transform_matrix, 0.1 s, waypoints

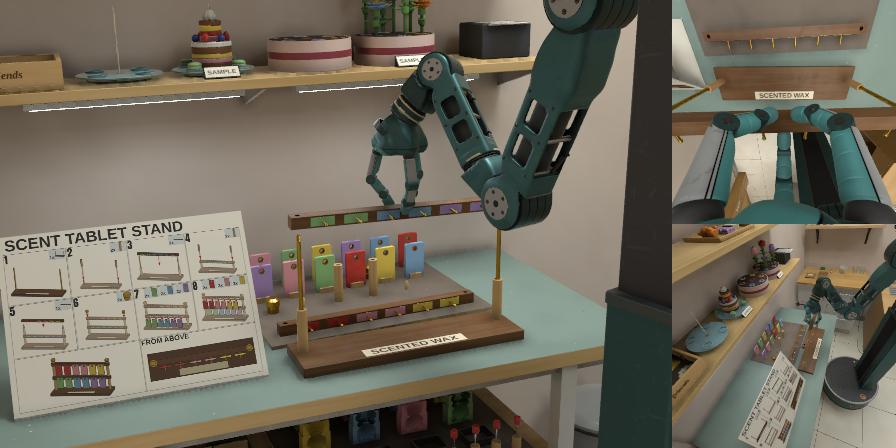R 449 51 276, 1 0 -100, -70 -71 0, 24, tips 0 -17 152, 16 9 151, -22 13 154. Base. Camera -725 952 667, 81 -52 -28, -55 -83 -3
matrix: 0.711 -0.703 0.009 0.449 -0.703 -0.711 -0.002 0.051 0.008 -0.005 -1.000 0.276; gripper: 0.024; thumb: 0.000 -0.017 0.152; index: 0.016 0.009 0.151; middle: -0.022 0.013 0.154
base: 0.000 0.000 0.000

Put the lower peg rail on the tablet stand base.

matrix: 0.712 -0.702 0.001 0.443 -0.702 -0.712 0.000 0.054 0.001 -0.001 -1.000 0.274; gripper: 0.009; thumb: -0.001 -0.015 0.151; index: 0.012 0.011 0.151; middle: -0.011 0.006 0.149
